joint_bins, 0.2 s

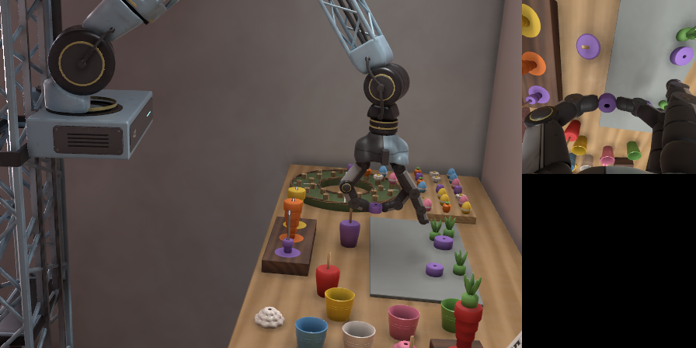R joints -11 43 -20 107 25 34 -23, 700 -42 119, 0 0 -100, 100 -4 0, 24, tips 0 -28 157, 30 103 173, 0 20 160, -30 98 176. Torso joints 582. Base. Camera 416 -1494 636, 2 96 -29, 100 -1 3

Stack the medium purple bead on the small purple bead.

132 112 132 155 122 114 112 16 128 128 128 128 128 127 128 128 128 128 128 128 128 128 128 128
